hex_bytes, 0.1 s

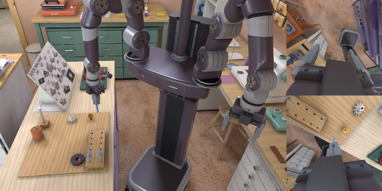R -224 751 892, -1 100 -1, -75 0 66, 4. L 359 584 544, 0 100 0, -85 0 53, 94. Base. Camera 1738, 2 62 79, 100 -3 0

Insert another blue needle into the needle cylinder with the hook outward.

7609277DD7F3801950FF8800800800800800800000800800800
